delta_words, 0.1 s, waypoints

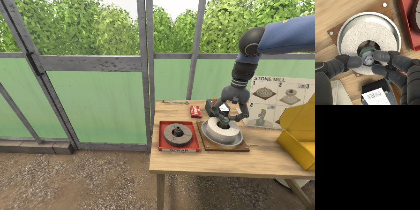R 343 405 506, 0 100 0, -86 0 52, 18, tips 0 -21 159, 15 20 160, -15 19 160. Base. Head 7 32. Camera 1331, 0 54 84, 100 0 0

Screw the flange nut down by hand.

R right 0 ccw 23 open 1t500500500m500500500 B500501500
